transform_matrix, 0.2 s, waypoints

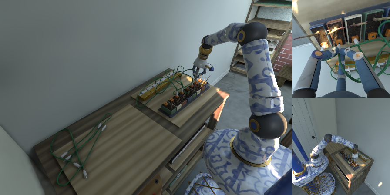R 516 -320 956, 14 -1 -99, 70 70 9, 1, tips 0 -15 146, 6 0 147, -4 3 147. Base. Camera 99 584 1537, 55 -55 -63, -72 -69 -3
matrix: -0.696 0.705 0.135 0.516 0.710 0.704 -0.012 -0.320 -0.104 0.087 -0.991 0.956; gripper: 0.001; thumb: 0.000 -0.015 0.146; index: 0.006 0.000 0.147; middle: -0.004 0.003 0.147
base: 0.000 0.000 0.000

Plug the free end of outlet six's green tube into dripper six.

matrix: -0.697 0.704 0.136 0.517 0.710 0.704 -0.013 -0.321 -0.105 0.088 -0.991 0.951; gripper: 0.000; thumb: 0.000 -0.007 0.143; index: -0.005 -0.003 0.140; middle: 0.006 -0.003 0.141
base: 0.000 0.001 0.000
